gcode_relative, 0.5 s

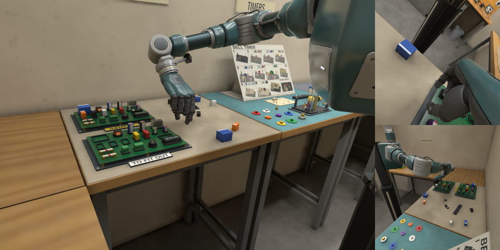R 396 -228 918, -1 0 -100, -83 55 1, 18, tips 15 23 124, 15 69 125, 7 44 70, -10 40 62, -22 39 56. Base. Camera 204 438 1178, 24 -90 -38, -96 -27 5

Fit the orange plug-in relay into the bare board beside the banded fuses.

G91 G1 X-115.6 Y-94.4 Z-4.2 A-0.1 B-1.0 C9.8 S18.0
M100 (middle) 0.0 -0.1 1.1
M100 (ring) 0.1 -0.3 2.3
M100 (little) -0.2 0.5 2.3
